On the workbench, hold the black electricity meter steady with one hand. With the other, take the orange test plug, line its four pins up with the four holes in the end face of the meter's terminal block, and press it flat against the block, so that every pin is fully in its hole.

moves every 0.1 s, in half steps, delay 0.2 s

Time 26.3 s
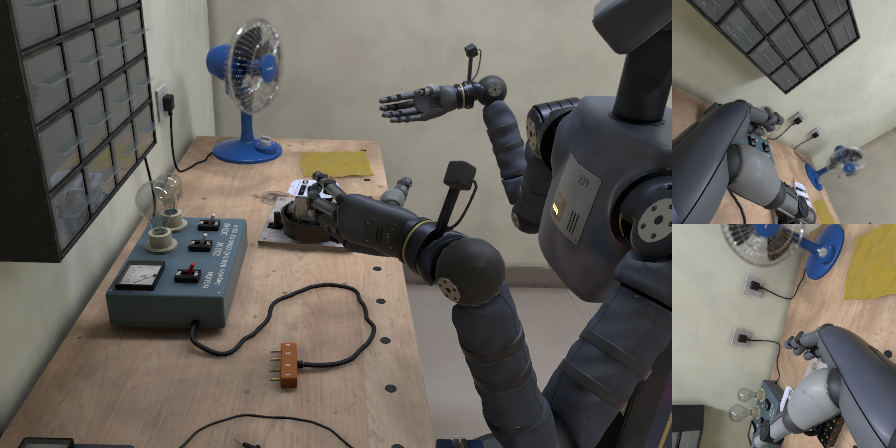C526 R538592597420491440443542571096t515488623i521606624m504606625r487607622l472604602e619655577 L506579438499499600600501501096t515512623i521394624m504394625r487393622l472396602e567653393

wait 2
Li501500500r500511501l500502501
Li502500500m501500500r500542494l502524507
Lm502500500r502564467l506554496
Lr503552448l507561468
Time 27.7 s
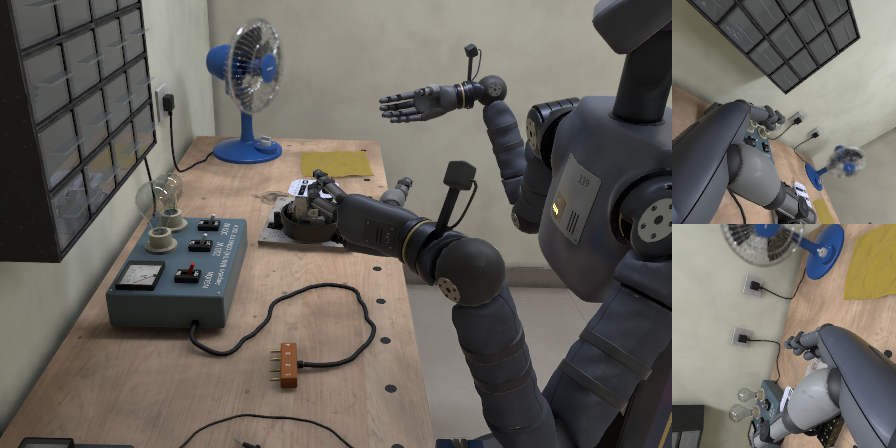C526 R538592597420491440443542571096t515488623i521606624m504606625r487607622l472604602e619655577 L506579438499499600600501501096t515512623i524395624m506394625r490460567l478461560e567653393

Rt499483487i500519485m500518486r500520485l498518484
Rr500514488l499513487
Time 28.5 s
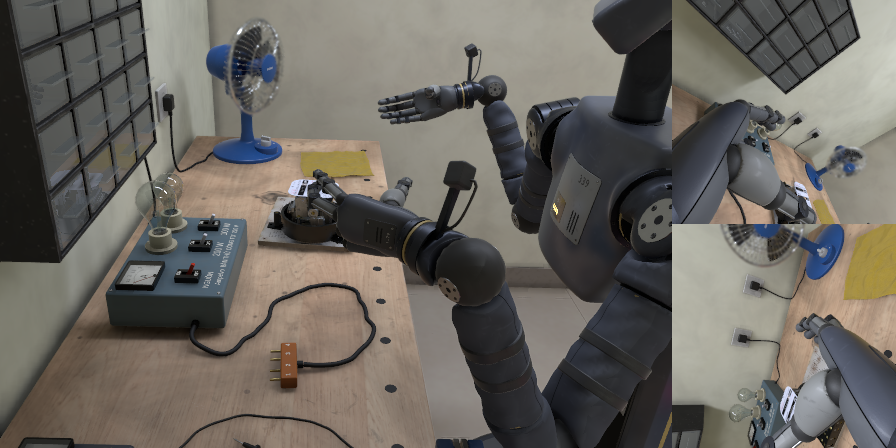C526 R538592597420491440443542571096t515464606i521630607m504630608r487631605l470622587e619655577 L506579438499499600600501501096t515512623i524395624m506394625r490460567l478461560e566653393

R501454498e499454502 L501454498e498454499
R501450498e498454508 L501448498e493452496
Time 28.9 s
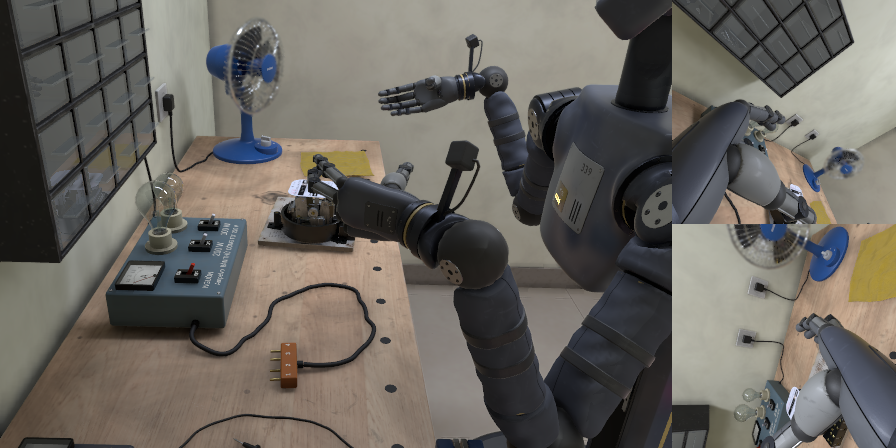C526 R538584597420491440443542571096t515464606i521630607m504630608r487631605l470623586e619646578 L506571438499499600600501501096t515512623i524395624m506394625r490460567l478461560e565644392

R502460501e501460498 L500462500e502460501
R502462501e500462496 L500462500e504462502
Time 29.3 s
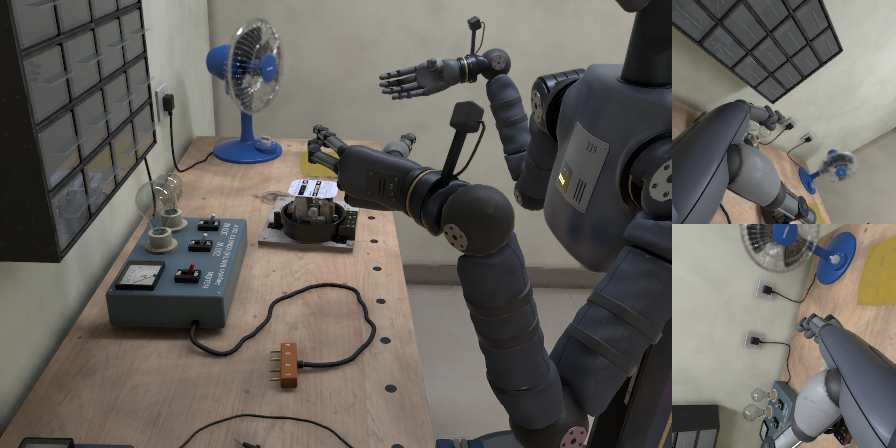C526 R538574598420491440443542571096t515464606i521630607m504630608r487631605l470623586e619637578 L506561438499499600600501501096t515512623i524395624m506394625r490460567l478461560e565635392

hold
hold
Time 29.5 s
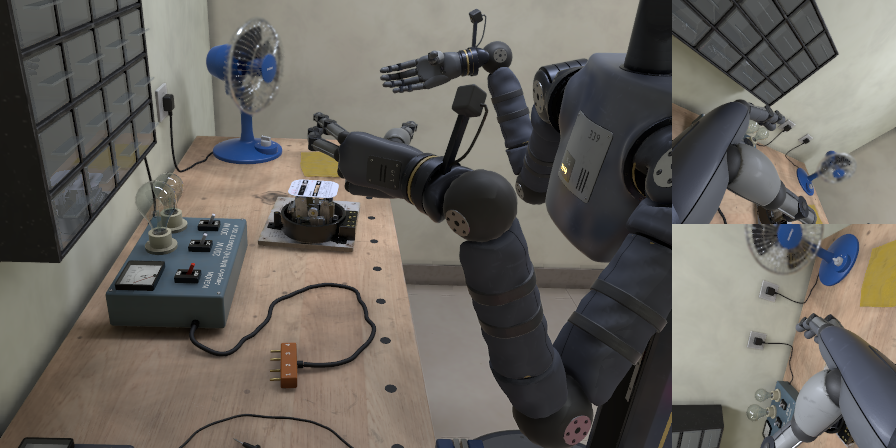C526 R538572598420491440443542571096t515464606i521630607m504630608r487631605l470623586e619635577 L506559438499499600600501501096t515512623i524395624m506394625r490460567l478461560e567633393

L500498500
hold
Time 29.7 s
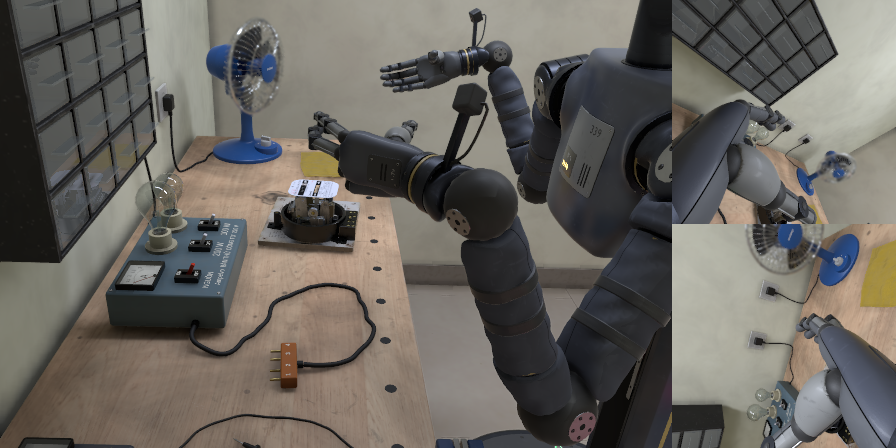C526 R538572598420491441443542571096t515464606i521630607m504630608r487631605l470623586e619635577 L506559438499499600600501501096t515512623i524395624m506394625r490460567l478461560e567633393

R501498498498500499500t500504504i500494505m500494505r500494505l502495506 L504500500499500502500
R494502499490500497500t500512510i500488510m500487510r500487510l502488511 L516512499495500504500
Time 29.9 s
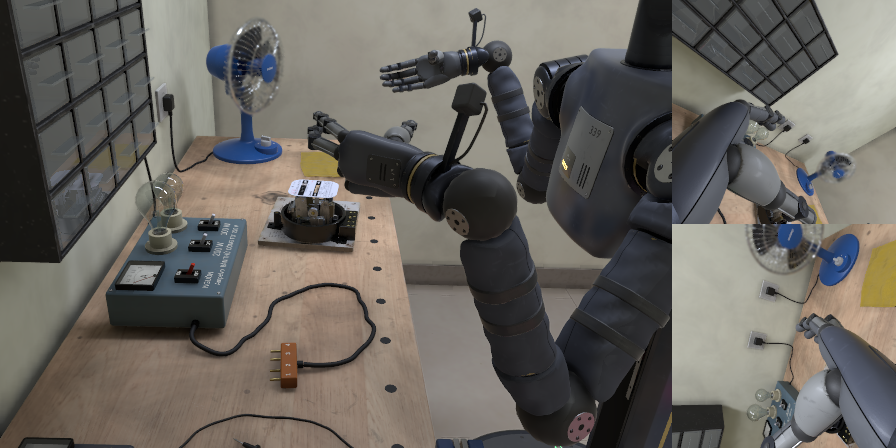C526 R538572598420491440443542571096t515464606i521630607m504630608r487631605l470623586e619635577 L506559438499499600600501501096t515512623i524395624m506394625r490460567l478461560e567633393

R489506499481500497500i500488510m500487510r500487510l502488511 L530526502493502510500
R482510500473500495500t500510507i500487509m500488509r500487509l500494505 L545540505487504516500
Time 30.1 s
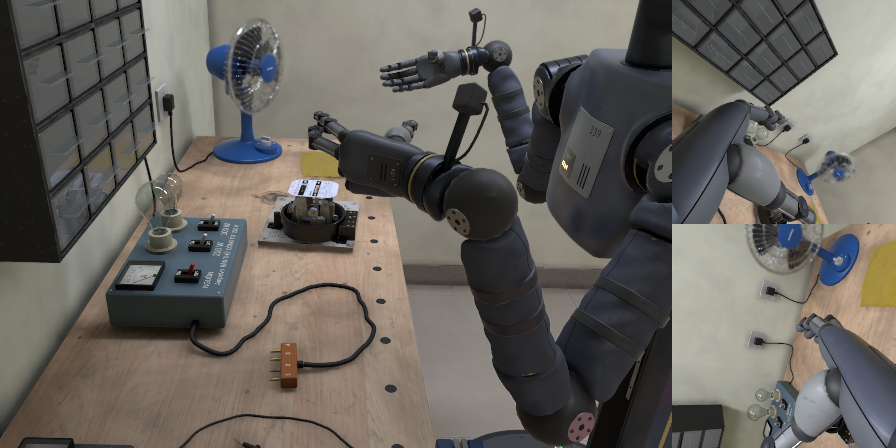C526 R538572597420491441443543570096t515466608i521627610m504627611r487628607l471620590e619635577 L507559438499499600600502501096t515512623i524395624m506394625r490460567l478461560e568634393

R478512500465500493500t500506503i500493504m500495503r500495504l500499501 L554548508483504520500
R476514499463500492500t500504502i500495503m500495503r500496503l499501499 L556552509482504522500
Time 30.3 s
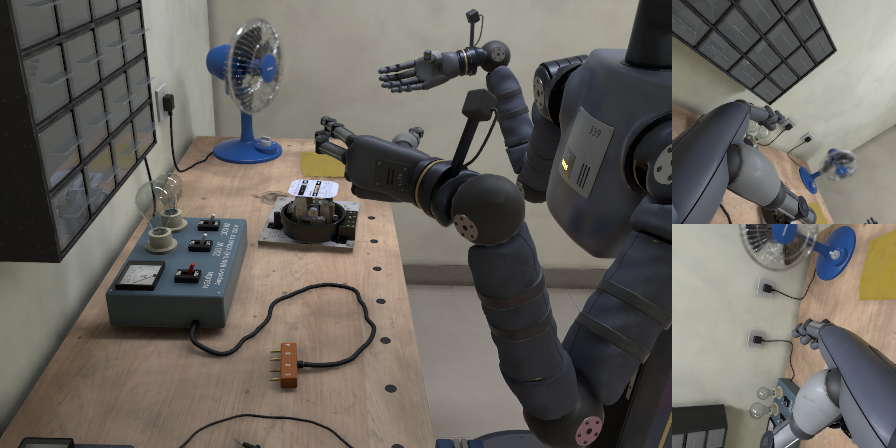C526 R536573597420487441444549566096t515474615i521618617m504618618r487619615l473609599e619635577 L511563438499503600600506500096t515512623i524395624m506394625r490460567l478461560e573637393

R476516499462500491500t500504502r500498501 L554554510482504522500e570532514
R474516498463500490500t500503502i500497501m500498501 L549554510482506522500e566528516
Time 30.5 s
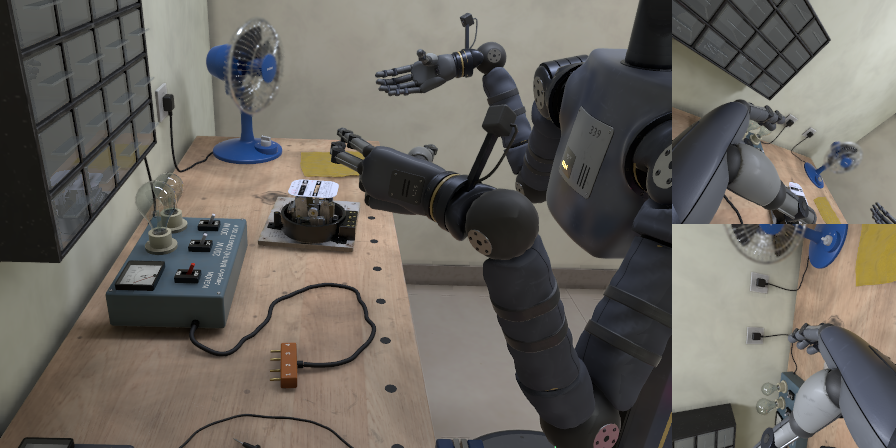C526 R533574597420482444445559559096t515478617i521613620m504614621r487615618l472609599e618635577 L517569439500510600599514499096t515512623i524395624m506394625r490460567l478461560e581641393

R474516498464502491500t500512503i500490503m500494501 L543552509483506520500e562522514
R474516498465502489500t500499500i501500500m501500500 L537550510483506520500
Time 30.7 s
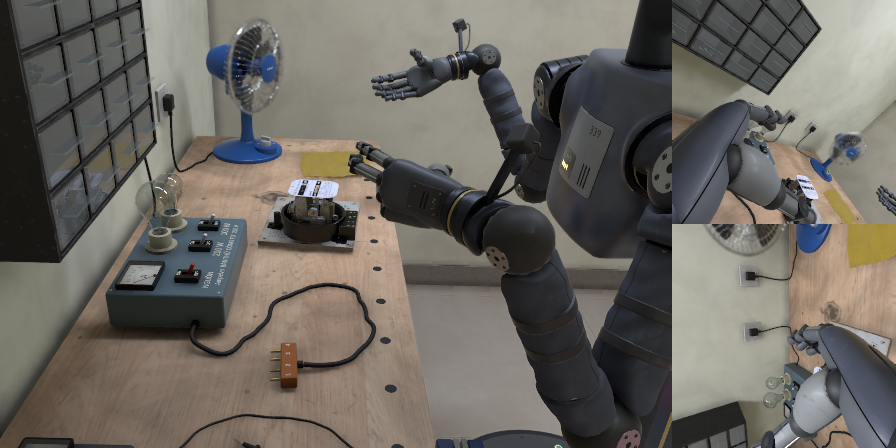C526 R531576597419477446447569550096t515481619i521612621m504612622r487613618l472607600e617635578 L522575440500516599598522496096t515512623i524395624m506394625r490460567l478461560e588644395

R473516495464502488500t500498499i500503499m500501500l499504497 L532550512480506521500
R473516495464502488500t500495499 L525548513480508521500
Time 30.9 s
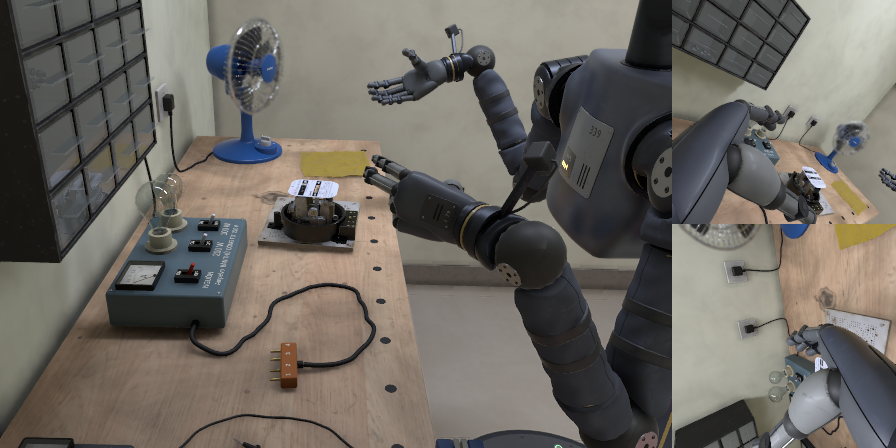C526 R528577597418473450450577540096t515487621i521606622m504609622r487613618l472607601e616635578 L527581441501523597596529492096t515512623i524395624m506394625r490460567l478461560e595646396

R473516495464502488500 L516546513481510519500
R474518493464502486500 L507544513481510519500
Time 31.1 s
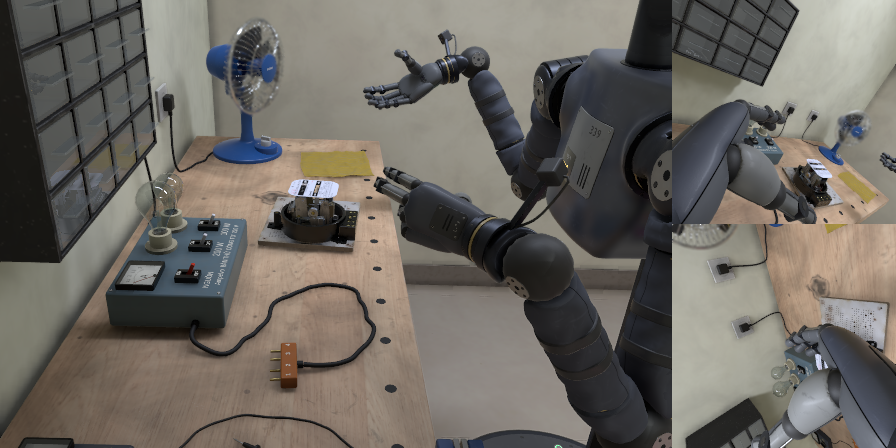C526 R525579597416470455454584529096t515483620i521611621m504611622r487613618l472607600e615635579 L530587442501530595593535488096t515512623i524395624m506394625r490460567l478461560e600647397

R474518493464502486500 L501542512481508519500
R475518492467502485500 L493542510481508519500
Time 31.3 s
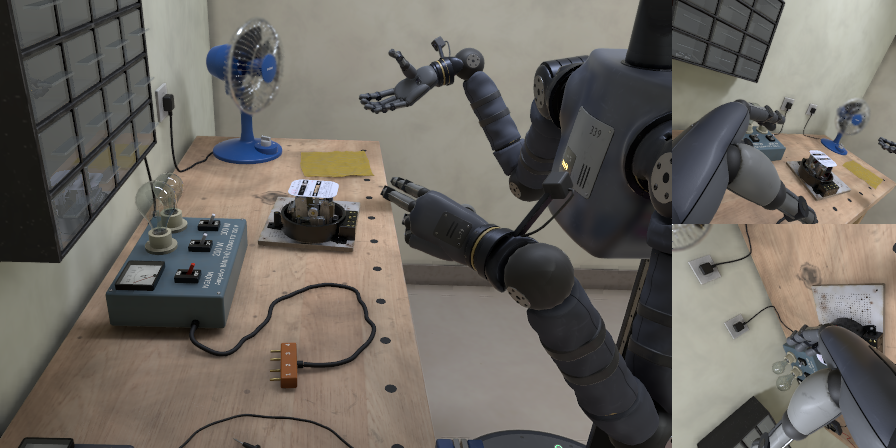C526 R522581597414468460459589518096t515482620i521611621m504612622r487613618l472608600e614634579 L532592444502537593589541482096t515512623i524395624m506394625r490460567l478461560e603647397

R473518491467502485500 L486540511481510519500e495500502
R474518489465504484500 L479538510481510519500e486500502
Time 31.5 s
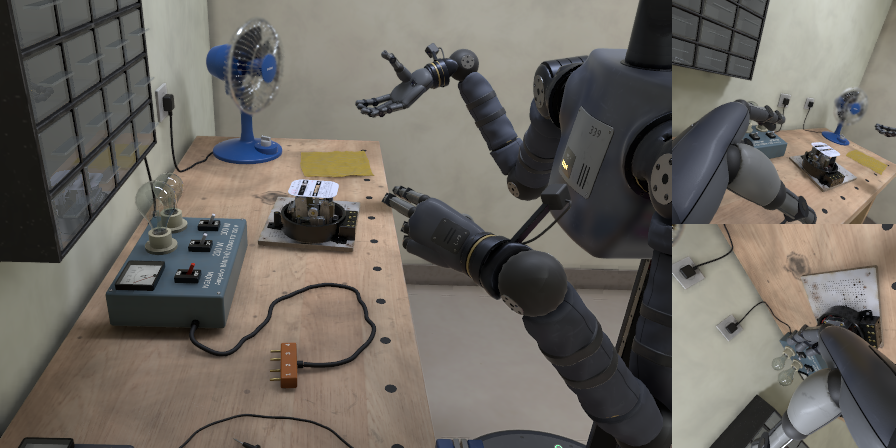C526 R519583596412468465464593506096t515482620i521611621m504612622r487613618l472608600e613634580 L532597445502544590586546476096t515512623i524395624m506394625r490460567l478461560e604647397

R474518489466504482500 L474536507481508519500
R475518487466504482500 L470536505481508519500
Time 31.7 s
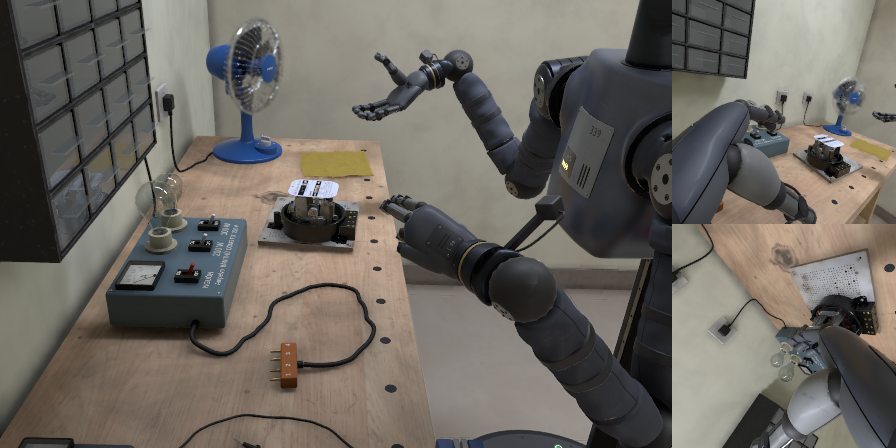C526 R516585595410469469469595494096t515482620i521611621m504612622r487613618l472608600e612634581 L530601446502550587581550469096t515512623i524395624m506394625r490460567l478461560e602647398

R476518485466504482500 L470536505481508519500
R476518485467504481500e479496505 L470534502481508519500
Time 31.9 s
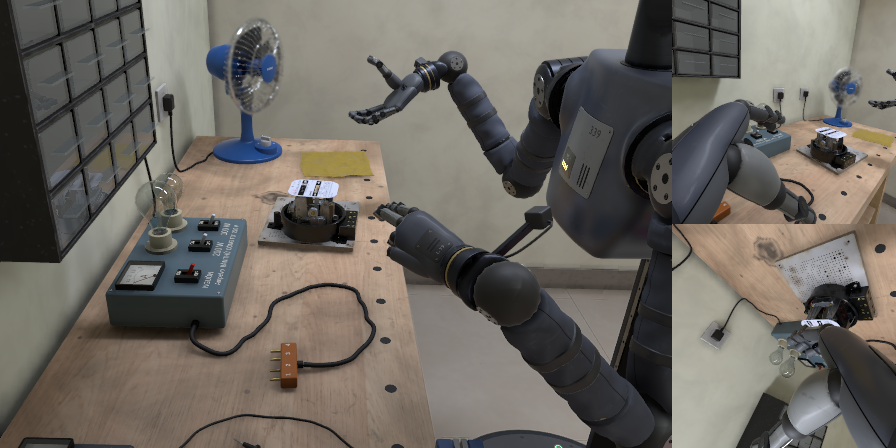C526 R513587594408472475475595483096t515482620i521611621m504612622r487613618l472608600e610633582 L527605446500556583576553463096t515512623i524395624m506394625r490460567l478461560e601647397

R476518485468504479500 L470534502479506518500
R477518484470506480500 L470534500479506518500
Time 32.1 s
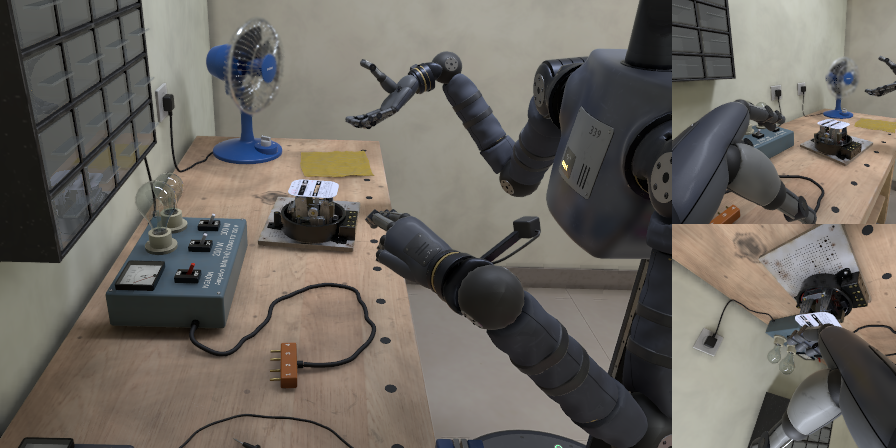C526 R510590592405476481483593468096t515482620i521612621m504612622r487613618l472608600e608633582 L523610447498563578569556455096t515512623i524395624m506394625r490460567l478461560e598646396

R480518483470506480500 L473532500481506519500
R480518483468506479500 L474532498481506519500
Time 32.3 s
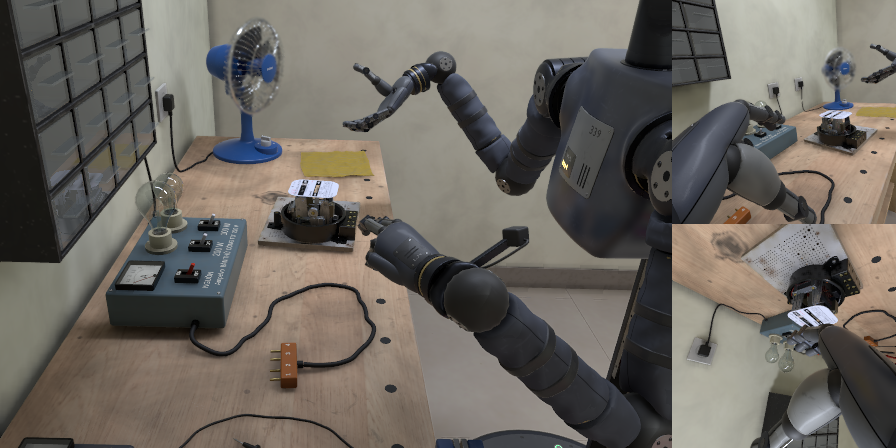C526 R508591591403480484488591460096t515482620i521612621m504612622r487613618l472608600e606632583 L520614447496568574566557451096t515512623i524395624m506394625r490460567l478461560e596645395

R481518481469506477500 L476532499479506518500
R480518478471506478500 L478532500478506520500
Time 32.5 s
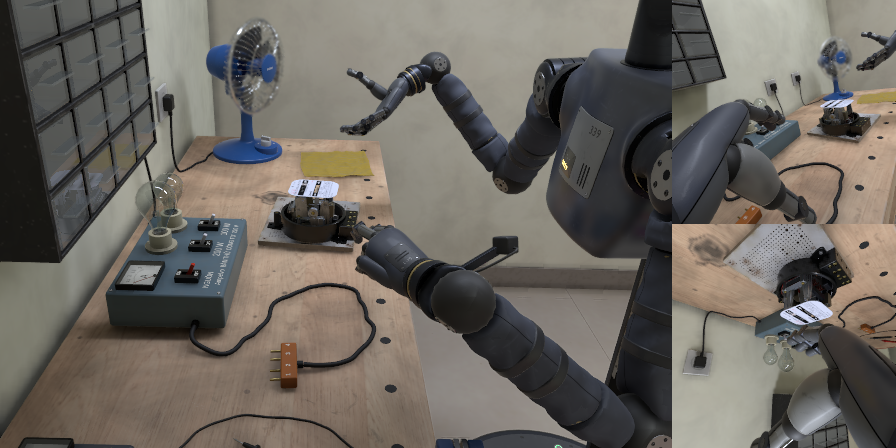C526 R505594589401488489495585447096t515482620i521612621m504612622r487613618l472608600e605632584 L516618446492573567559558444096t515512623i524395624m506394625r490460567l478461560e595645394

R482518479472508476500 L479530498478504520500
R482518477472508476500 L479528498479504518500
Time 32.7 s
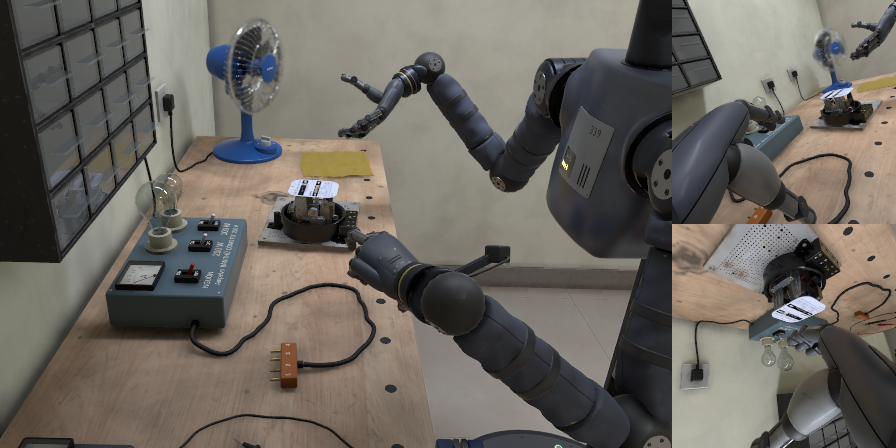C526 R503596587401494492500581441096t515482620i521612621m504612622r487613618l472608600e603631585 L514621446490577563555557439096t515512623i524395624m506394625r490460567l478461560e593644392

R482518477472508476500 L480528499479504518500e489498499
R483518476473508475500 L483528498479506518500e492498498
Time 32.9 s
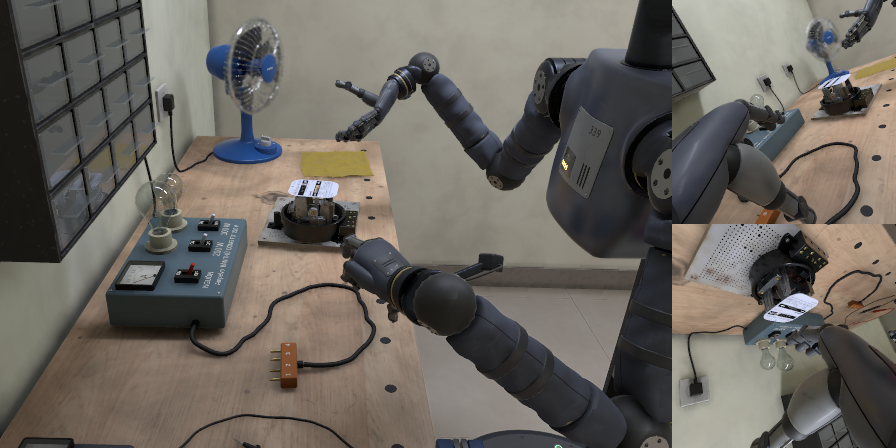C526 R501598585400502495505574432096t515482620i521612621m504612622r487613618l472608600e601630585 L512624446485581557550556434096t515512623i524395624m506394625r490460567l478461560e592644392

R485518477474510473500 L483528498477506518500e493496496
R486518475475510474500 L483526498477504518500e495494493
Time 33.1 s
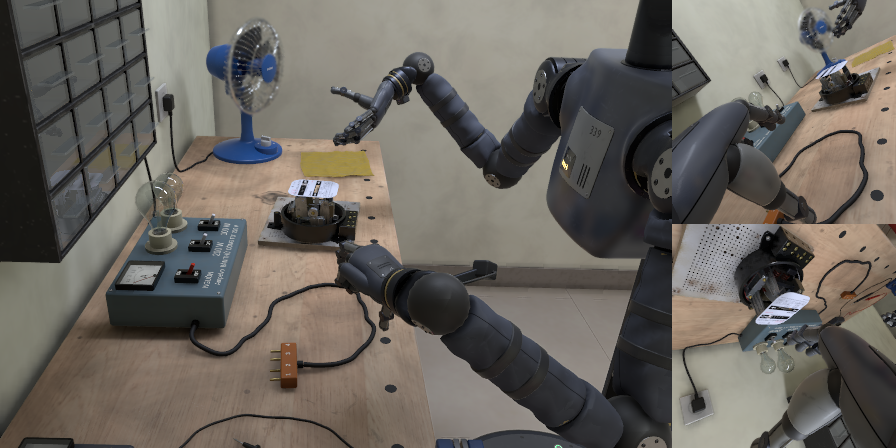C526 R499601583401511498509565425096t515482620i521612621m504612622r487613618l472608600e598629586 L509628445480584551544554428096t515512623i524395624m506394625r490460567l478461560e591644392

R489516474475510474500 L483524498479504518500e495496493
R489516474476510472500 L484522501479506518500
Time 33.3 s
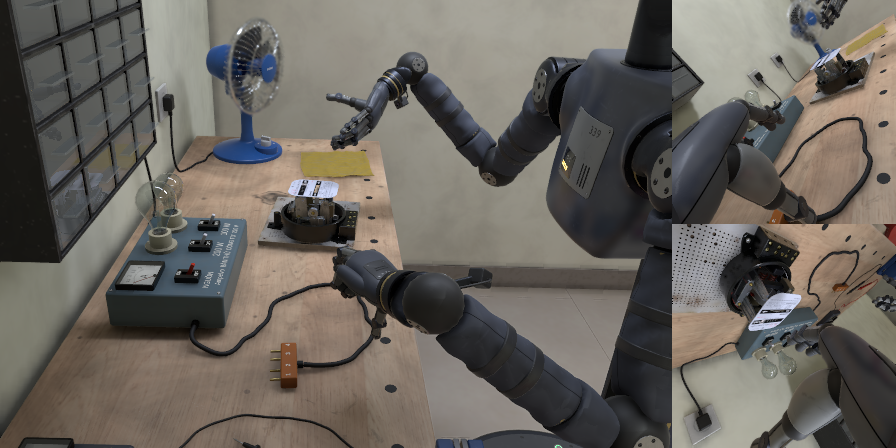C526 R498603580402521500512557418096t515482620i521612621m504612622r487613618l472608600e596628587 L507631445476587544539550423096t515512623i524395624m506394625r490460567l478461560e591643391

R489518474476512472500e473496500 L484520501478506516500
R489518474478512473500e473498495 L483516502477504515500
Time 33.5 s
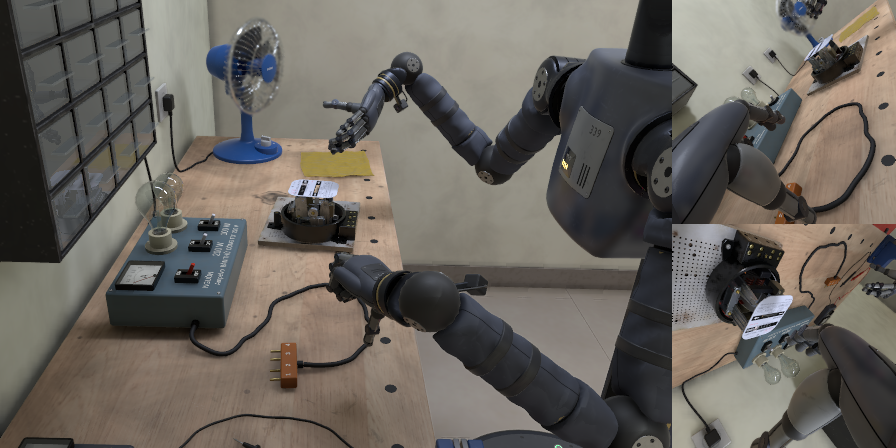C526 R496605577405530501514548413096t515482620i521612621m504612622r487613618l472608600e594627587 L505633444470588537535546418096t515512623i524395624m506394625r490460567l478461560e590643390

R490518472479512471500 L483514502477504515500
R491518473479514471500 L483514502477506518500
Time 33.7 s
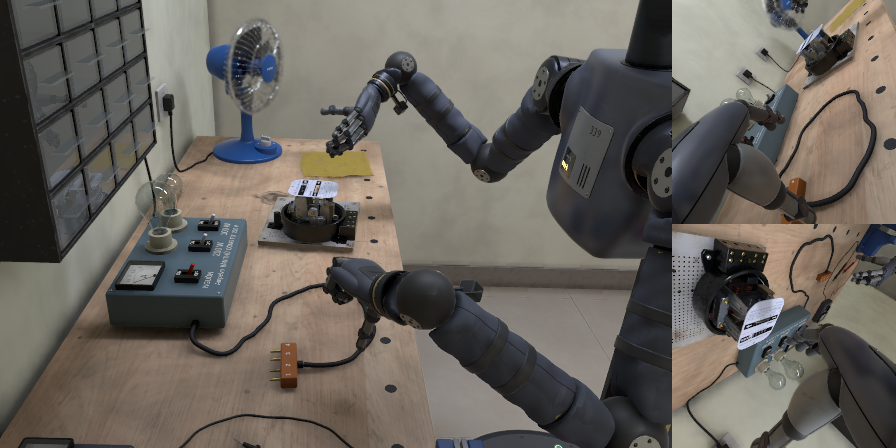C526 R495608575409541503514538409096t515482620i521612621m504612622r487613618l472608600e591627587 L503636444466589531530541414096t515512623i524395624m506394625r490460567l478461560e589642389

R494518472481514472500 L484516501477508518500
R494518472482514470500 L484516501478508516500
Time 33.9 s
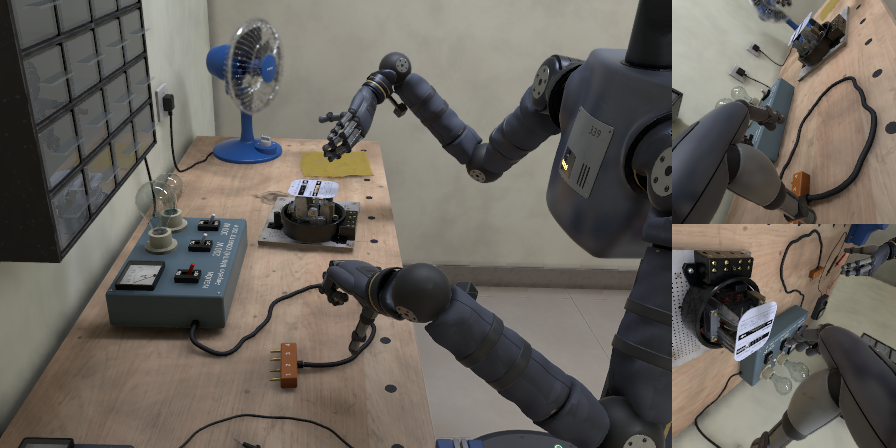C526 R494611571415553504513528405096t515482620i521612621m504612622r487613618l472608600e588626587 L500638444460589522525533409096t515512623i524395624m506394625r490460567l478461560e587641389

R492518471483514468500 L481516502478506516500
R493520474484516469500 L479518501478506516500
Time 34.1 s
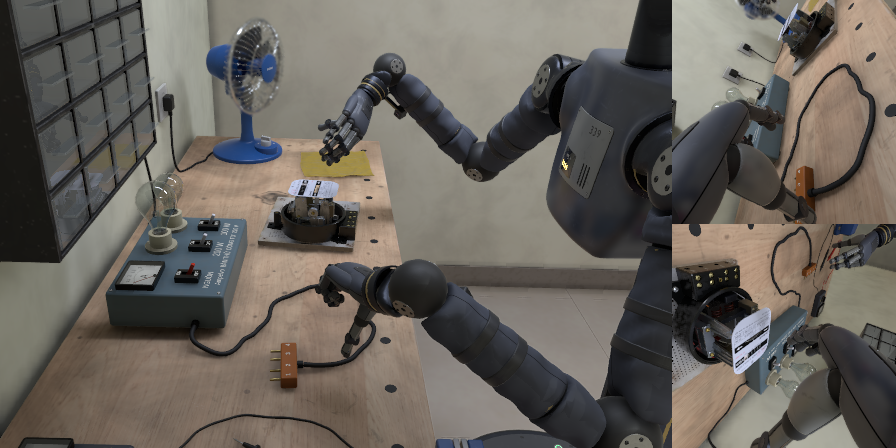C526 R494612569420560504511522403096t515482620i521612621m504612622r487613618l472608600e586625587 L499639444456588517522529407096t515512623i524395624m506394625r490460567l478461560e586640388

R494522472484518469500 L478518500477508518500
R494522472486518470500 L477518497479508518500
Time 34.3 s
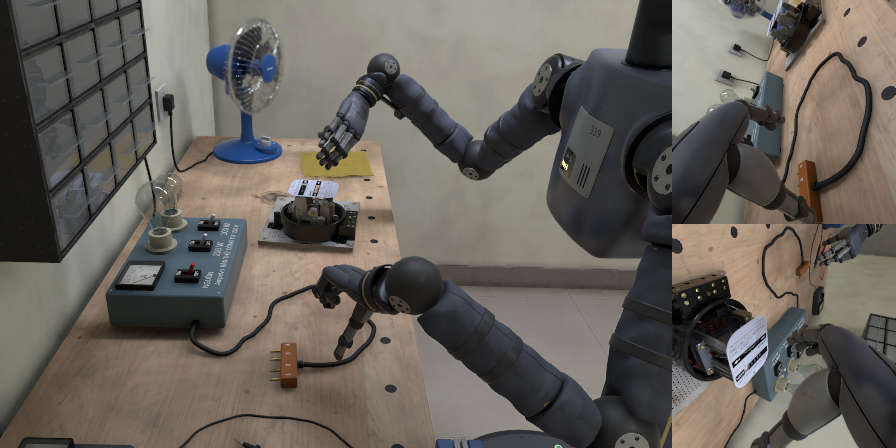C526 R493615566428569504508514401096t515482620i521612621m504612622r487613618l472608600e583625586 L497641444451587511518522404096t515512623i524395624m506394625r490460567l478461560e585640387

R496520473488518471500 L477520497480508517500
R497520476489516474500e476504485 L479522498481506515500
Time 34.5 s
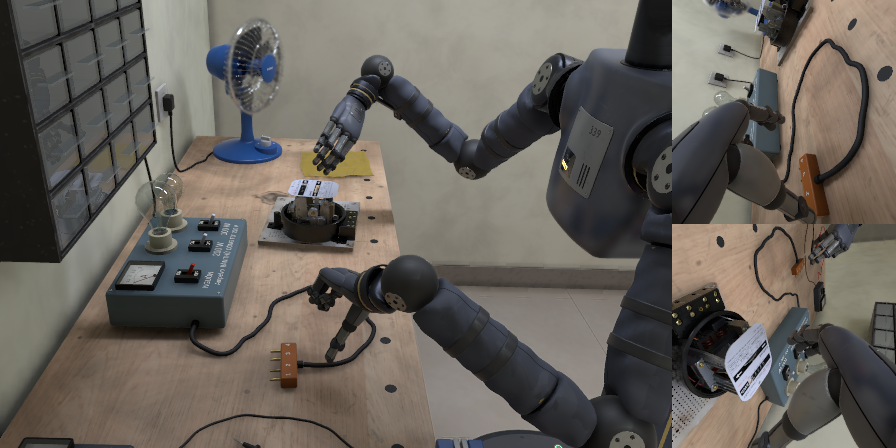C526 R493618563437577505502508400096t515482620i521612621m504612622r487613618l472608600e580624585 L494643444446584505514515402096t515512623i524395624m506394625r490460567l478461560e584639387

R497520480490514477500 L479522496484506514500
R497516485492512480500 L482518495486506513500
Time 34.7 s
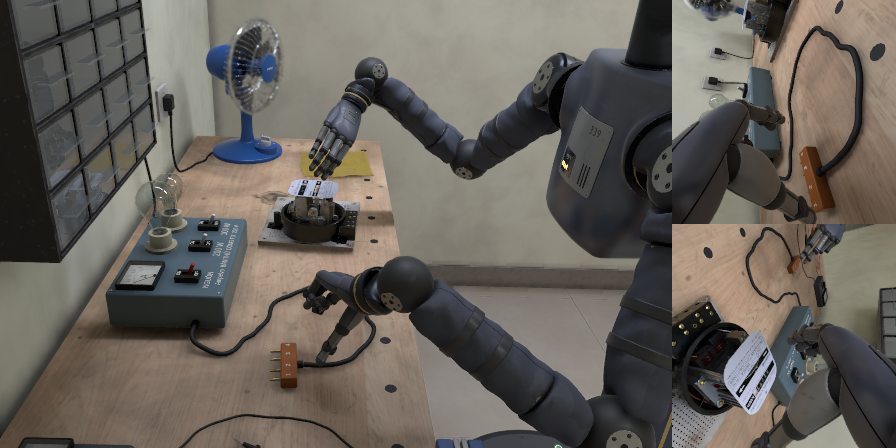C526 R493620560446584505496504400096t515482620i521612621m504612622r487613618l472608600e578625584 L491645443441581500510508401096t515512623i524395624m506394625r490460567l478461560e583639387

R498512487495510484500 L488514498491504509500
L494506499495502504500
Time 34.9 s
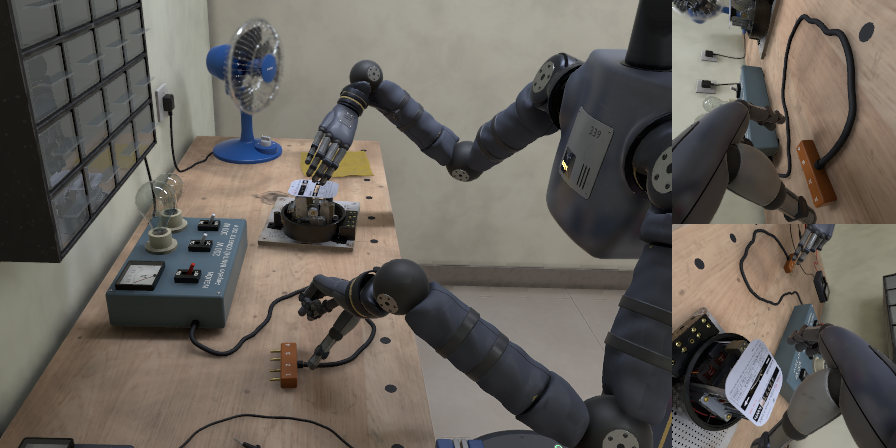C526 R493623558455589505491501400096t515482620i521612621m504612622r487613618l472608600e576625583 L488647442436577496508502400096t515512623i524395624m506394625r490460567l478461560e582639386

hold
hold
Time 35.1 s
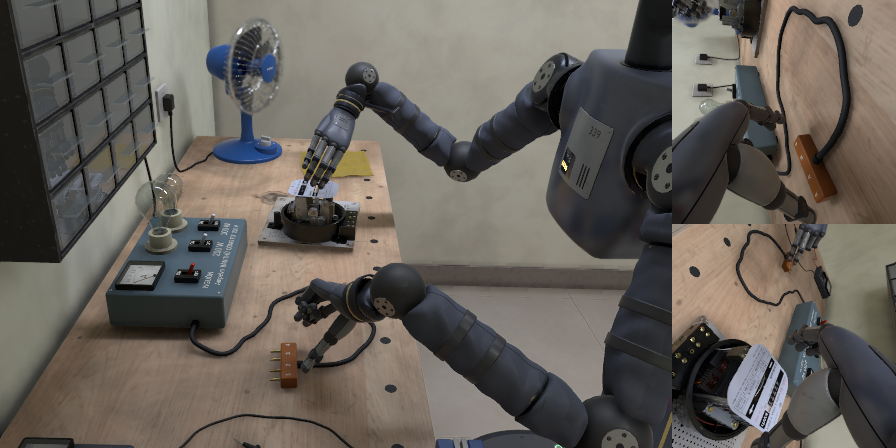C526 R493624557458591505488500401096t515482620i521612621m504612622r487613618l472608600e575625582 L488648442435576496507500400096t515512623i524395624m506394625r490460567l478461560e582639386

R500502500 L500502500
R495514497 L492514498e503504508
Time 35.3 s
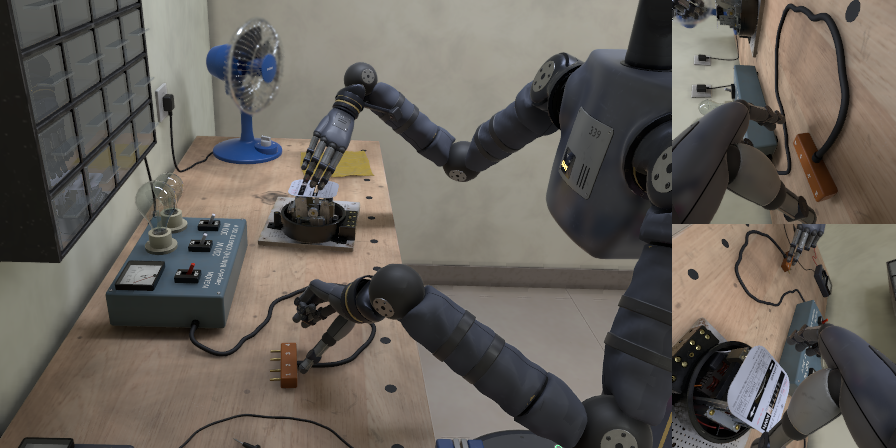C526 R493624557458591505488500401096t515482620i521612621m504612622r487613618l472608600e575625582 L487648442435576495507500400096t515512623i524395624m506394625r490460567l478461560e582639386

R488528496t500503502i500497502m500497502r500497502l500499501 L484526496
R488540498t500507502i500498501m500498500 L479536496500502500500
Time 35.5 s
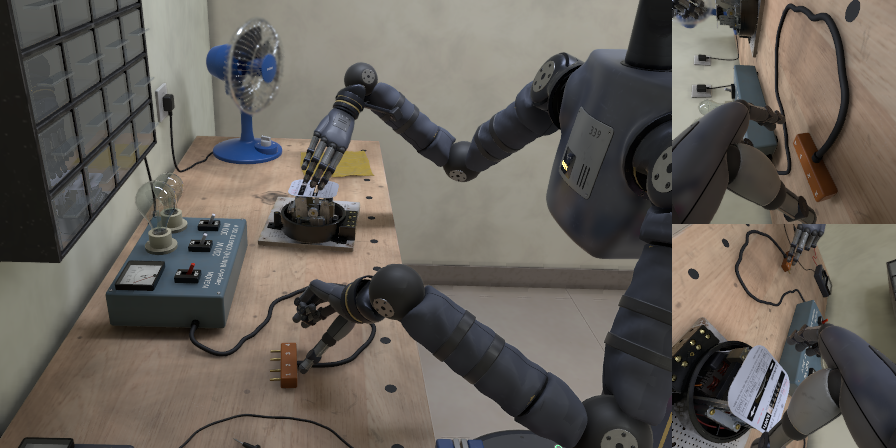C526 R493625557458591505488500401096t515482620i521612621m504612622r487613618l472608600e575625582 L487649442435576495507500400096t515512623i524395624m506394625r490460567l478461560e582639387

R489542499t500504502i500497502m500497502r500497502l500495503 L480538499t500496501i500507501m500504500
R491534500t500510503i500491504m500490502r500490502l500489506 L485532499i500508501m500505500
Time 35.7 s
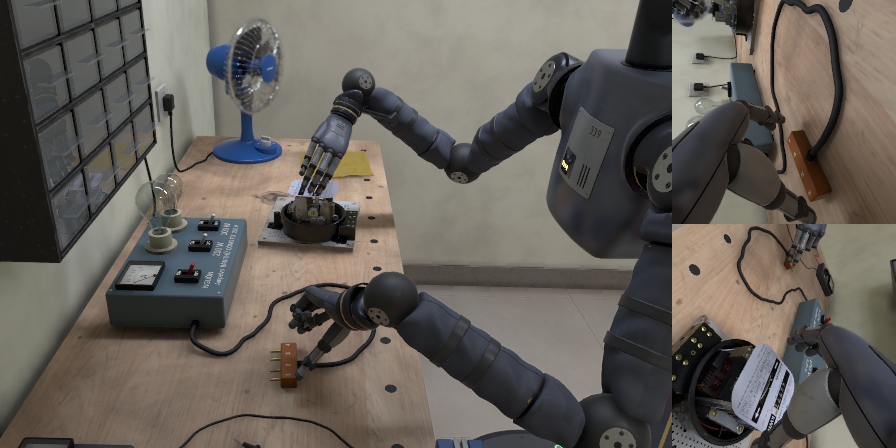C526 R491629556458591505488500401096t515485622i521610622m504610623r488611620l472607601e576626581 L485653442435576496506500400096t515512623i524395624m506394625r490460567l478461560e582639387

R493522501t500509502i500489503m500489502r500487501l500491505 L489522499t500496501i500507501m500505500
R497510501t500509502i500488502m500489501 Lt500493501i500505500m500505500
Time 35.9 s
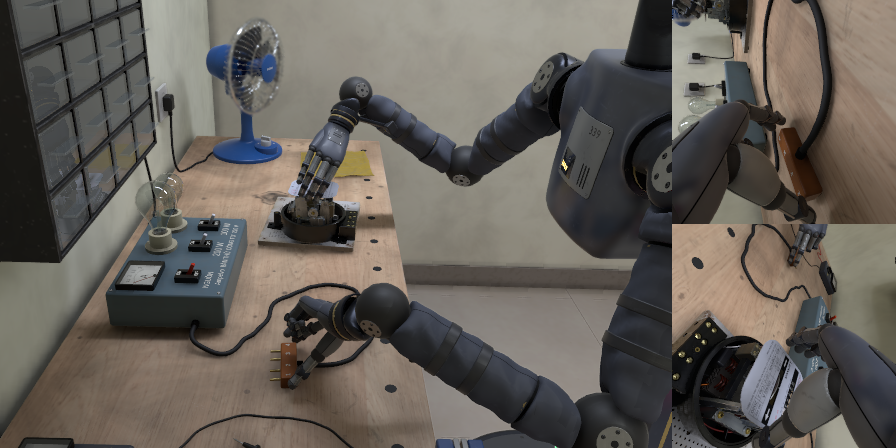C526 R490633556458591505488500401096t515488623i521608623m504607624r488608621l472602603e577627581 L483657442435576496506500400095t515509624i524401625m506397625r490460567l478461560e582639388

Rt500495498i500489500m500488500r500489500l500498501 Li500505500m500505500
Rt501504501i500497501m500498500r500497500 Lt500495500i501505500m500505500
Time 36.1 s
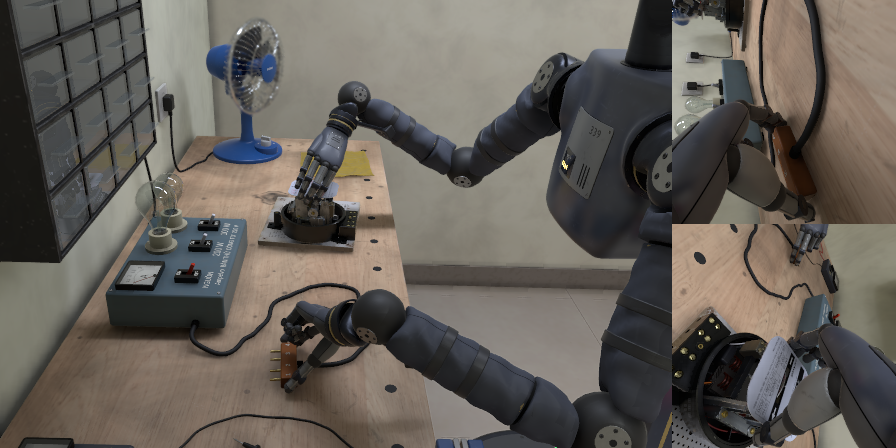C526 R490634557458591505488500401092t515492624i521599625m504599625r488598621l472597606e577627580 L482658442434575496506500400091t515507624i523402625m506400625r490460567l478461560e582639388

Rt501525503i500491503m500497501r500496501 Lt500502500i501500500m500505500
Rt502547501i500484503m500495501r500499500 Lt500501500i501503501m501500500
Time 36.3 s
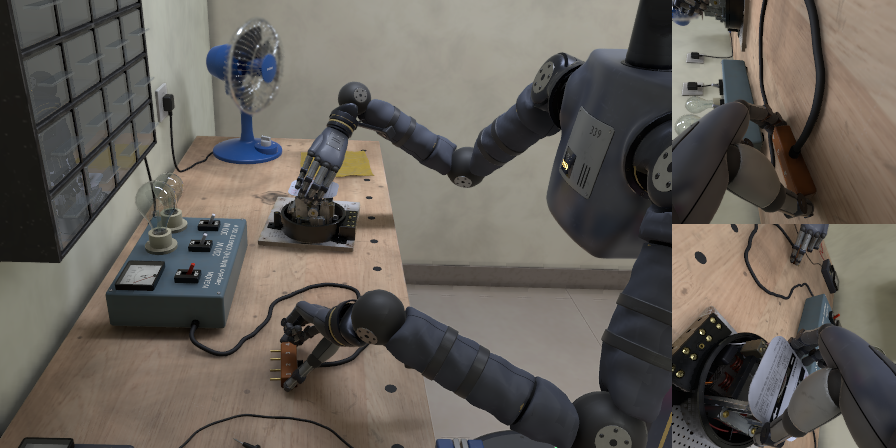C526 R490634556458591505488500401090t515490623i521595625m504594625r488594621l472596606e577627580 L482658442434575496506500400086t515504625i523403625m506403625r490460567l478461560e582639388

Rt502548499i500478502m500490500r500495500 Lt500481502i500511502m500508500r500500498l501499498
Rt502549499i500470500m500483498l500498501 Lt501461499i500520501m500516499r500500497l501500497
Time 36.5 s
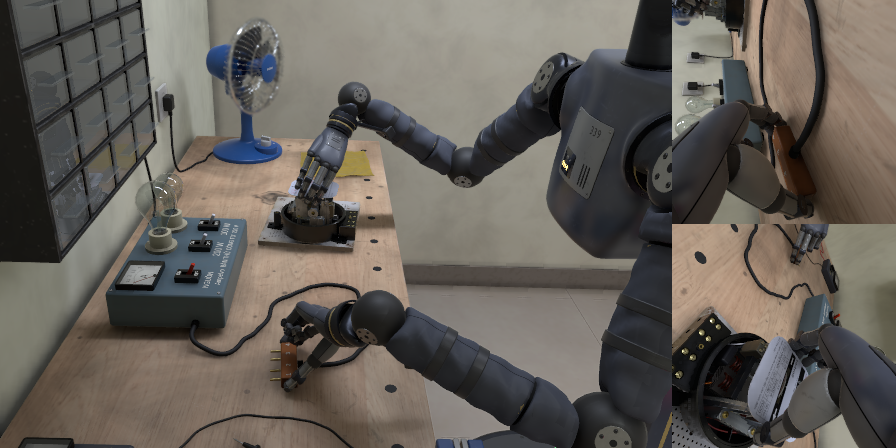C526 R490634557458591505488500401087t515495624i521598626m504596626r487596622l472596607e577627580 L482658442434575496506500400088t515506624i523403625m506404625r490460567l478461560e582639388

Rt502549499i500469499r500492501l500495502 L499504497t503449494i499528500m500525497r500500497l501500497
Ri500471499 L501502498m500526497r500500497l501500497
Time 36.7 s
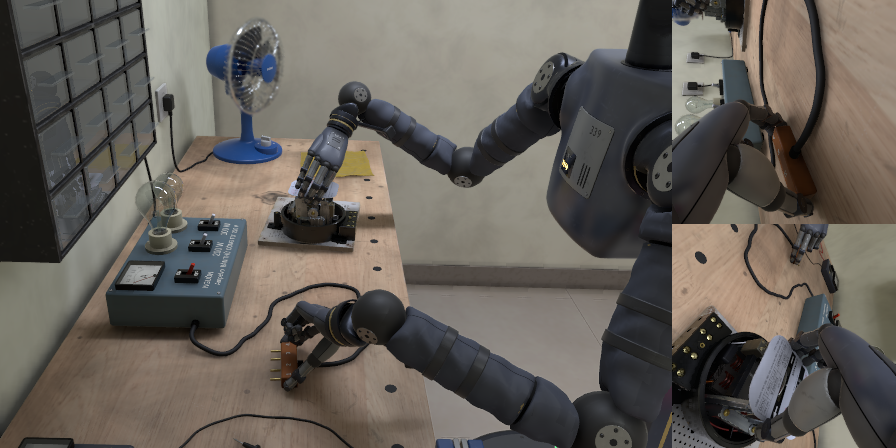C526 R490634557458591505488500401086t515495624i521597626m504595626r487595621l472596607e577627580 L482658442434575496506500400083t515501625i523404625m506404625r490460565l479461558e582639388

Ri500476499m500485498 L504488502i499529500r500500497
R498502499 L508472511r500500497l500500498
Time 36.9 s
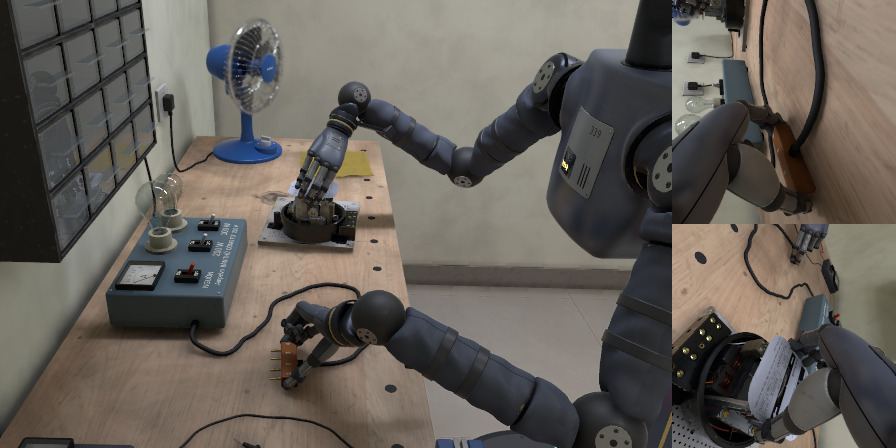C526 R490634557458591506488501401085t514493624i521593625m505593626r487594622l472592608e577627580 L482658442434575496506500400082t515500625i523404625m506404625r490460563l479461557e582639388

R498502499497500501500 L520460531500502500500r500500497l500500498
R498502499497502501500 L539460552500504500500
